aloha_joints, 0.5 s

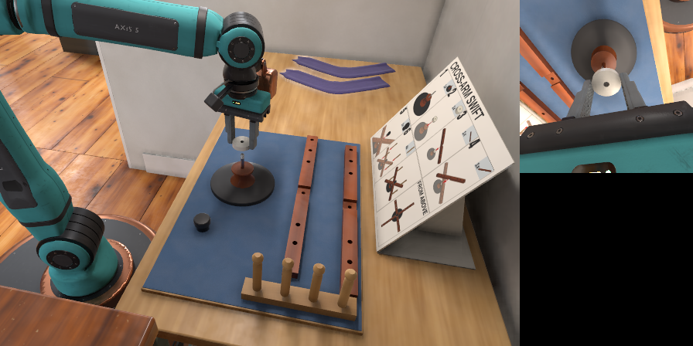R joints -7 -13 112 0 80 -64, 521 58 136, 0 0 -100, -94 33 0, 42. Camera 597 -616 609, -4 77 -64, 100 7 2
[-0.124, -0.220, 1.963, 0.005, 1.398, -1.111, 0.39]

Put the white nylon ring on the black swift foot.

[-0.107, -0.219, 1.985, -0.002, 1.374, -1.191, 0.30]
